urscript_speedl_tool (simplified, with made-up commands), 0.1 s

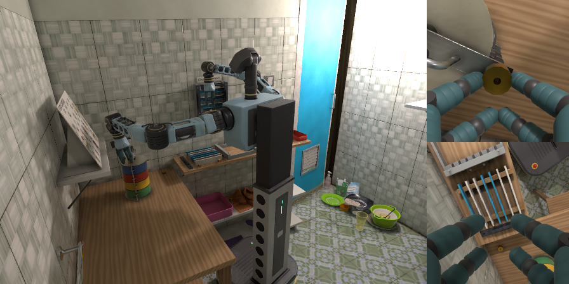R -37 367 1574, 0 100 -1, 8 -1 -100, 22, tips 19 -19 131, 19 19 131, -19 19 131, -19 -19 131. L -477 560 1211, 9 100 5, 58 -1 -81, 21, tips 19 18 131, 19 -19 131, -19 -7 127, -19 7 128. Base. Camera 817, -2 37 93, 100 5 0

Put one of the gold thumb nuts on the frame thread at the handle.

right: speedl(in_tool([0.000, 0.000, 0.000, 0.00, 0.00, 0.00]), a=5)
right: rq_move(204)
right: set_thumb([0.000, 0.000, 0.000])
right: set_index([0.000, 0.000, 0.000])
right: set_middle([0.000, 0.000, 0.000])
right: set_ring([0.000, 0.000, 0.000])
left: speedl(in_tool([0.001, 0.003, 0.010, 0.02, 0.02, -0.25]), a=5)
left: rq_move(241)
left: set_thumb([0.000, 0.049, 0.010])
left: set_index([0.000, -0.069, 0.020])
left: set_middle([0.000, -0.015, 0.009])
left: set_ring([0.000, 0.007, 0.009])
set_base([0.000, 0.000, 0.00])
